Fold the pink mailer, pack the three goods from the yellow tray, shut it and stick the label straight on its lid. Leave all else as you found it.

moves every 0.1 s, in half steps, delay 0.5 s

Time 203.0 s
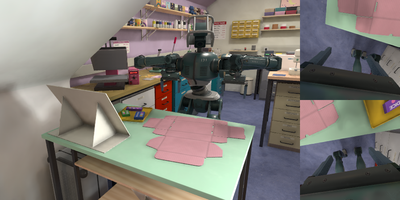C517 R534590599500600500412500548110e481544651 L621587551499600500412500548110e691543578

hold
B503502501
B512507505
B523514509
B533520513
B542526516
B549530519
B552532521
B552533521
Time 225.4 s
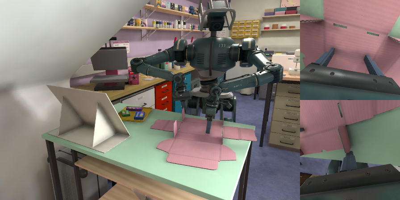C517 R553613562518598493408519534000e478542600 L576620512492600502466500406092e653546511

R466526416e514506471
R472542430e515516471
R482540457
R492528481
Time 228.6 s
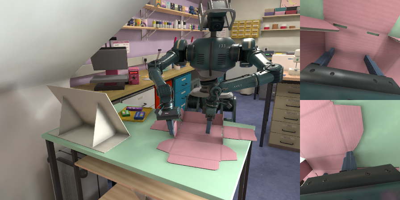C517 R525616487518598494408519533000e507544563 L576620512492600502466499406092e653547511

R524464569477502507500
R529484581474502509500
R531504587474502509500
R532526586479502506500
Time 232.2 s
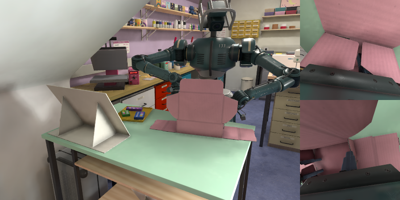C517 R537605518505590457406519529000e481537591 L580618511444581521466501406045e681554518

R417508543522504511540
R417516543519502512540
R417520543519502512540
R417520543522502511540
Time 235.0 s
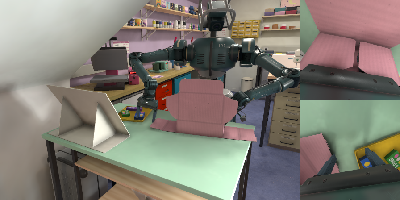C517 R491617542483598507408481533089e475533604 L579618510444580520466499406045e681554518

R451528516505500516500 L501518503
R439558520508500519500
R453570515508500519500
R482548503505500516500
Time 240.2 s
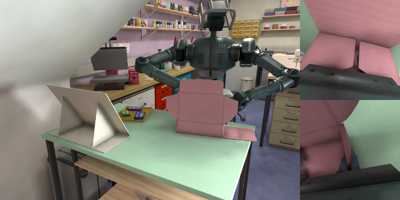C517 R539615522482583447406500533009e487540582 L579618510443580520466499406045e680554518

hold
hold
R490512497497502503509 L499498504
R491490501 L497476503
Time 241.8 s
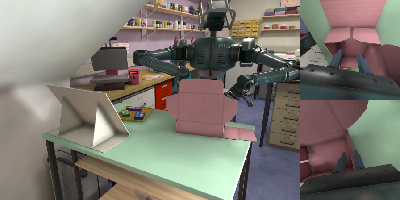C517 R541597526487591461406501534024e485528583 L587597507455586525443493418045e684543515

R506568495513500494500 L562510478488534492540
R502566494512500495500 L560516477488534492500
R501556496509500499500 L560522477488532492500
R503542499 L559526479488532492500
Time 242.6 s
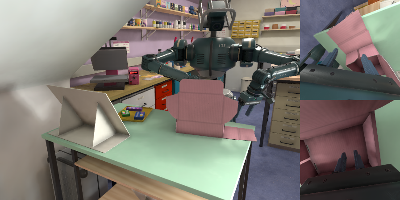C517 R555611520493598481406500534024e498536568 L612596498478594524411490455072e693537518

R500520500 L558528476486534491500
L555532478488532492500
L546540481488532492500
L532548485486532491500
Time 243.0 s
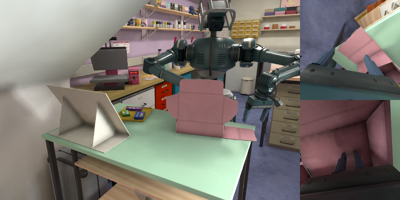C517 R556620520494598484406500534024e500540568 L625602493489598518403493479090e697536520

L517548493486532491500
L505540497488530492500
L501534498494518494500
L499530497499506497500
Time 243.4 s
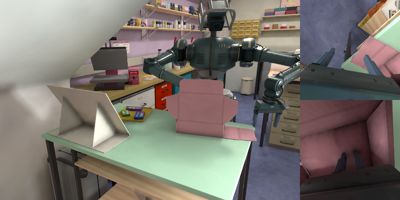C517 R556621520494598483406500534024e500541568 L640608488500600509400499508090e701537523

L499518497
hold
hold
L492502504500498500500
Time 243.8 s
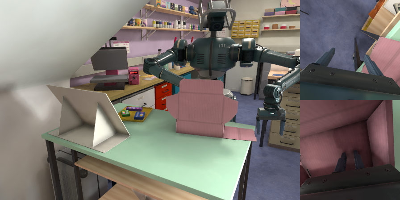C517 R556621520494598484406500534024e500541568 L644618487507600498405507531090e702539524

L482500509501498503500
L476488509505498516500
L474474509509498530500
L463454509513500538500e528484517
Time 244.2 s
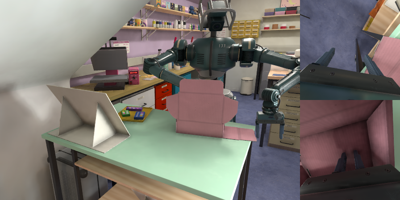C517 R556621520494598484406500534024e500541568 L644622486508600497406509534090e701541524

L454442513515502538500e523480514
L446438517513500538500
L444442518513500538500
L435448519513500538500
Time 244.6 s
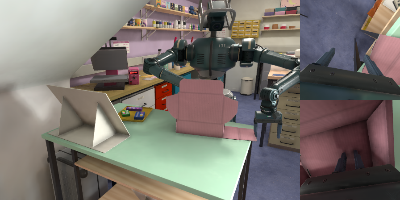C517 R556621520494598484406500534024e500541568 L642622488506600498406507533089e701541524

L426456523514498536500
L421468525512498529500
L418480526508500521500
L416490526503500511500
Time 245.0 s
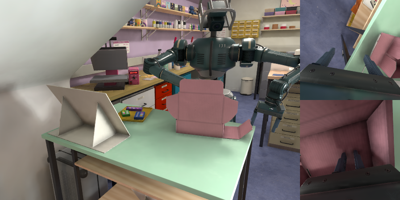C517 R556621520494598484406500534024e500541568 L634609491477597508408476532089e707537528

L416500526e455508469
L430508522501500498500e457506472
L449514515499500496482e463506478
L458518512497500491500e461502477
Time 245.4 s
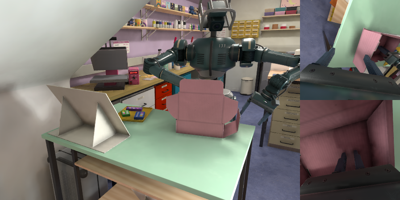C517 R556621520494598484406500534024e500541568 L619599496453587516418450528090e707538528

L463518509495500488466
L468518509496500486500
L475516507496500486460
L480514504497502484460
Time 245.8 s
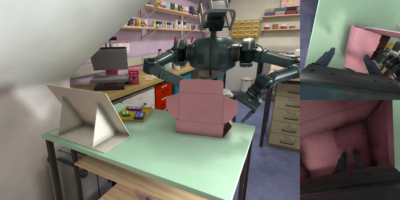C517 R556621520494598484406500534024e500541568 L602598502449584517420446527090e698541522

L485514501493500483460
L490516499482498484467
L497522495471496486500
L502526492465496485500
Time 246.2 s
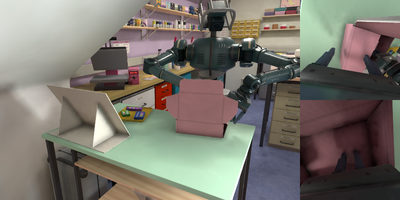C517 R556621520494598484406500534024e500541568 L594601504455588515416453528090e690541517

L502530492465494485489
L503534490464494487500
L504538487464494487497
L506532487465494485500
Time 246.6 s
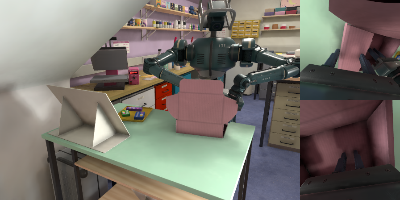C517 R556621520494598484406500534024e500541568 L590604505466594508411465531057e682540514

L503522490464496487500e460510494
L502518492464496487500e456510494
L501512492466494487493
L502508494474496490500
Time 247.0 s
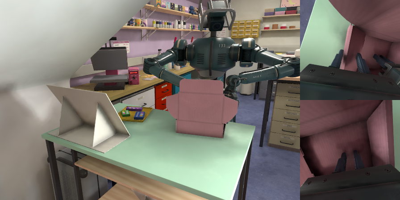C517 R556621520494598483406500534024e500541568 L590608505476595481408483534040e678540513

L504506495485498493470
L503506497496500499500
L503504497503500505500
L498504499504502508500
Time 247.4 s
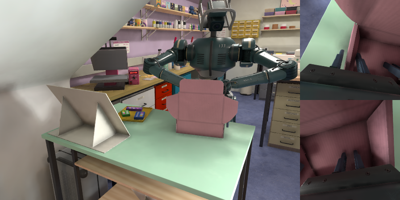C517 R556621520494598484406500534024e500541568 L591613503486588455405502532037e669543511

L501504498504502508500
L501504498505500506500
L503502499503500503500
L503504499
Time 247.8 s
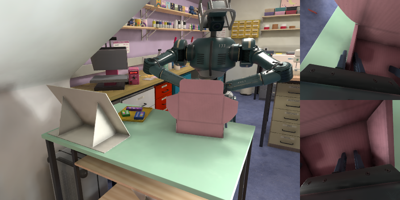C517 R556621520494598484406500534024e500541568 L592614502491582443405510530015e665545511

L501506498
L501516498
L503528499
L503538499
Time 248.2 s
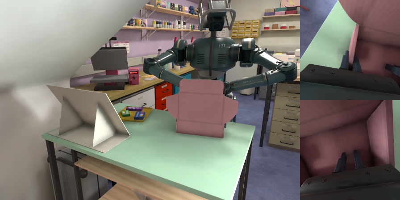C517 R556621520494598484406500534024e500541568 L592613502482582446406501533008e671545512

L503548499504500501510e499516504
L503554499504500501507
L503554499
hold
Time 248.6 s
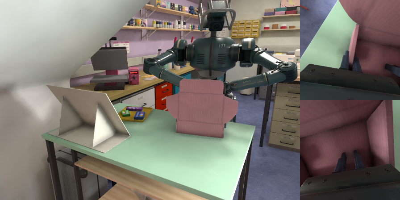C517 R556621520494598483406500534024e500541568 L592613502481582446406500533008e671545512

L501530490
hold
hold
R499490502 L504508493494498500509
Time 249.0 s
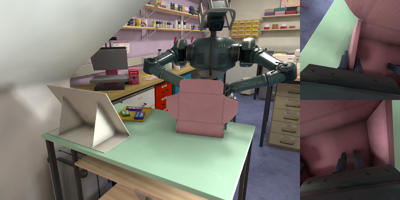C517 R556621520494598483406500534024e500541568 L592616503481583447406500533013e671546512

R501458503 L505486497
R502418501 L503454505
R499400508 L504426514e508466494
R483408515502496501500 L505418516499498502500e509454492
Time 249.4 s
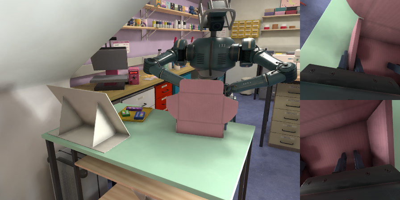C517 R556621520494598483406500534024e500541568 L592617503481584450406498533015e671546512

R463426524504494499500 L509422511504494501500
R438458535504494499500 L522428503510484501500
R419486543504494499500 L538434493518476504500
R411500549504492499500 L552444483522472505500
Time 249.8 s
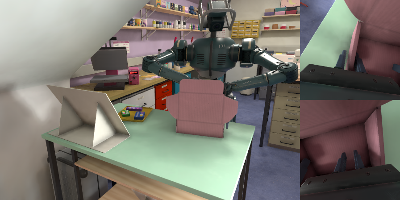C517 R556612520494599484406500534024e499536568 L593613503482584448405499532024e672545512

R411504549507492498540 L558452475522472505500
R412510552507492498540 L561456473522472505500e564470523
R414516552506494500540 L563456474522470505500e559472525
R417520556504494499538 L563456474522470505500e553474525
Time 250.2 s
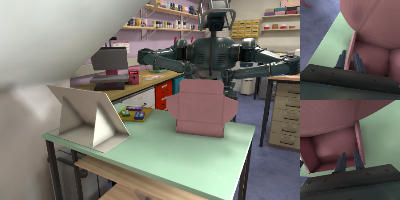C517 R548596525495599485405500531024e490527576 L596595506483585450404497527024e676536511

R419522556504492499500 L561458473522472503500
R419524556506492500500 L549464478522472503500
R417524556506494500500 L534476486520474504500
R417522556506494500500 L518488491512484502500
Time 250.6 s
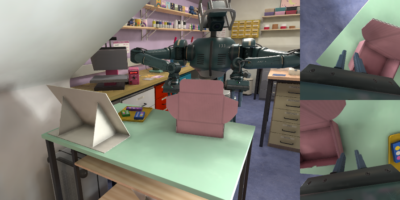C517 R528596536497599489403500525034e478527595 L608584502489592462401490505024e689529515

R419522556504492499500
R419522556504492499500
R422522555506492500500
R435518545506492500500
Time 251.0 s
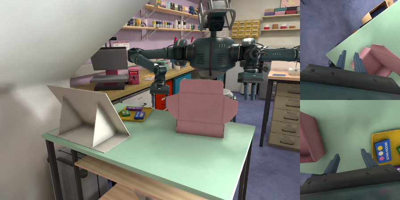C517 R510601548498600493402500520070e473528614 L621574496493597476402488481024e699525521

R455512530504494499500
R476506516
hold
hold
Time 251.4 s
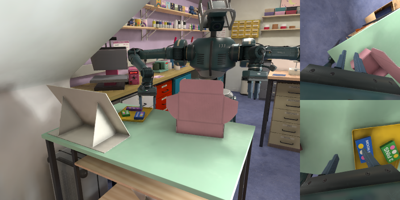C517 R492605561499600496401500514072e472528632 L623573495493598481404488474024e700524522

R501500498
hold
hold
hold
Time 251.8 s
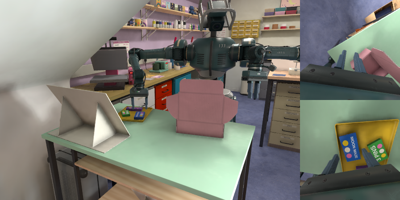C517 R482608568500600499401500510072e473528639 L623573495493598481404488474024e700524522

R502500501
hold
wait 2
R498514514500498500496
R497526524
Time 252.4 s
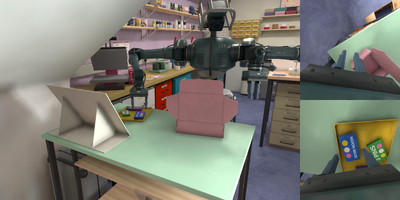C517 R482608568500600500401500510072e473528639 L623573495493598481404488474024e700524522

R498530518
R500530506
R500532500
R498532499
R500526500
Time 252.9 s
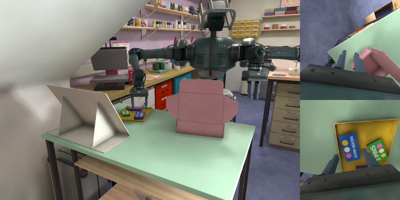C517 R482608568500600499400500510072e473529639 L623573495493598481404488474024e700524522

R500518500
R500510500
hold
hold
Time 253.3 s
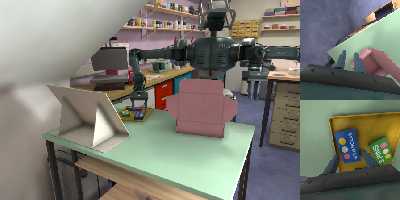C517 R482615571500600500400500509068e473530639 L623573495493598481404488474024e700524522

hold
R500500500500500500496
hold
R500500500500500500496
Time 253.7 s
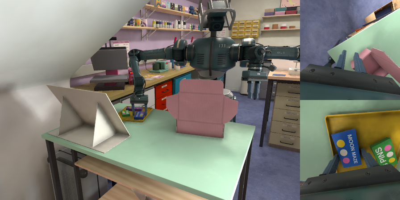C517 R481620571500600499400500509068e473530638 L623573495493598481404488474024e700524522

hold
R500500500500500500496
hold
R500500500500500500496
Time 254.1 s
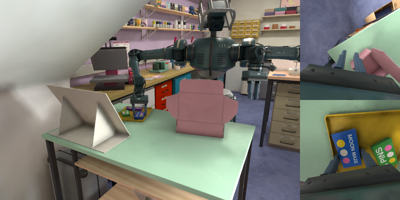C517 R481620571500600499400500509064e473530638 L623573495493598481404488474024e700524522

hold
R500496500
R500492500
R500474500
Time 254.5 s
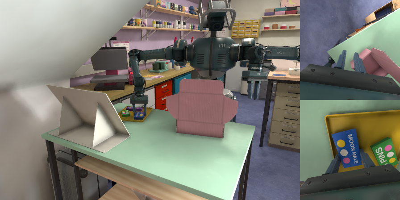C517 R481620571500600499400500509057e473530638 L623573495493598481404488474024e700524522

R502448501
R516434488
R542436467502502501500e495488477
R563450449502504501500e490488446
R574468440500506500500e491492424
R579478437501508498500
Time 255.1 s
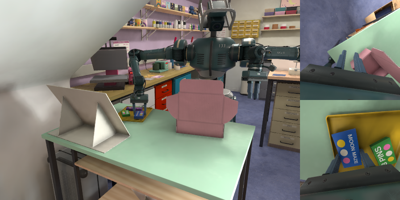C517 R481618571500600499400500509057e473530639 L623573495493598481404488474024e700524522

R581480436501508498500
R579480437500506500500
R581480438500506500500
R581480436498506499500e518492405
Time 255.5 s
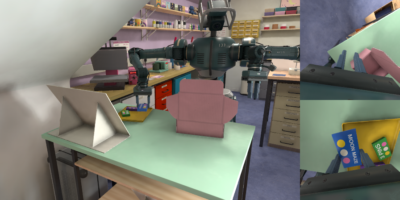C517 R489605565499600500401499511057e472527635 L623573495493598481404488474024e700524522

R581484438498506499500e528490406
R584486441498508499500e534496408
R587492446500508500500e542500408
R589498451500506500500e546500414
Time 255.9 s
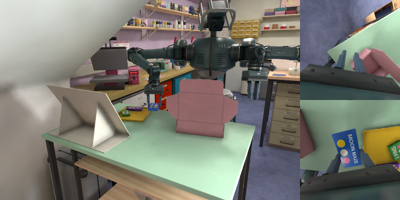C517 R507600551499600500401499516057e473527615 L623573495493598480404488474024e700524522

R591500451498506499500e551504418
R593502452498506499500e558508424
R594502454501506498500e567506423
R594502454501508498500
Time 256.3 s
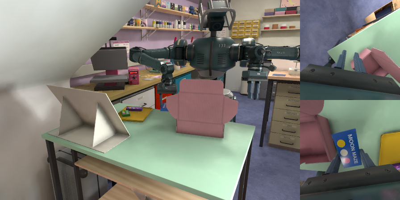C517 R525596538499600500402500522057e479525594 L623573495494598481404488474024e700524522

R592502454498508499500
R592504456498506499500
R594504454498506499500
R582502459
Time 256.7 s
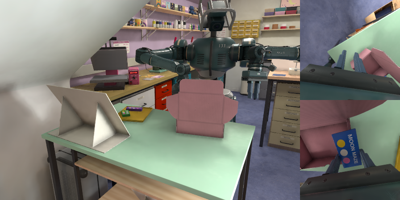C517 R546596527499600500404499526057e490526575 L623573495493598480404488474024e700524522

R563500468
R538500481
R515500492
R503500499
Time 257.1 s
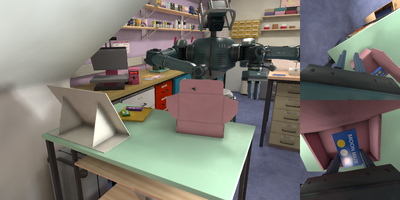C517 R564597518500600500405500531057e507528561 L623573495493598481404488474024e700524522

hold
hold
hold
R499520497
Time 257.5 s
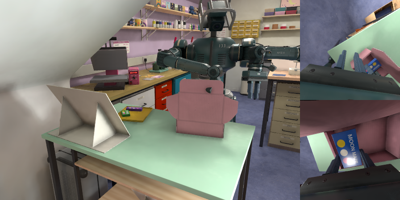C517 R581597510500600500406500533057e521529554 L623573495493598481404488474024e700524522

R497544497
R499560497
R499566497
R499570497
R501568498
